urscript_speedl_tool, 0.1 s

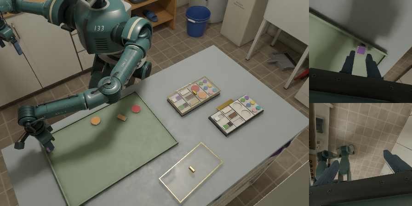R -710 788 943, 0 100 0, -88 0 47, 110. L -443 909 477, 0 100 0, -76 1 64, 28. Base. Camera 958, 0 79 61, 100 0 0

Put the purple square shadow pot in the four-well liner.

speedl(in_tool([0.000, 0.000, 0.000, 0.00, 0.00, 0.00]), a=5) # right
rq_move(0) # right
speedl(in_tool([0.000, 0.002, 0.075, 0.00, 0.00, 0.00]), a=5) # left
rq_move(190) # left
set_base([0.000, 0.000, 0.00])
